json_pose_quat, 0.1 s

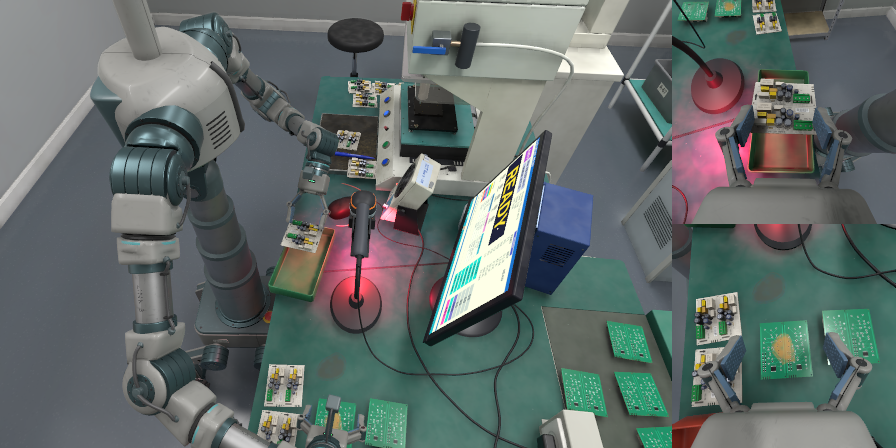R 337 -492 831, 12 70 -70, 99 -16 1, 96. L 254 -34 893, -20 -78 -60, -97 25 0, 75. Base. Camera 344 -740 1759, -1 63 -78, 100 1 0
{"right": {"position": [0.337, -0.492, 0.831], "rotation": [0.247, -0.702, -0.599, -0.297], "gripper": 0.096}, "left": {"position": [0.254, -0.034, 0.893], "rotation": [0.353, 0.546, -0.709, 0.275], "gripper": 0.075}, "base": [0.000, 0.000, 0.000]}

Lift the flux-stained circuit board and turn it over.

{"right": {"position": [0.337, -0.490, 0.815], "rotation": [0.257, -0.694, -0.602, -0.300]}, "left": {"position": [0.248, -0.058, 0.867], "rotation": [0.352, 0.546, -0.708, 0.275], "gripper": 0.069}}
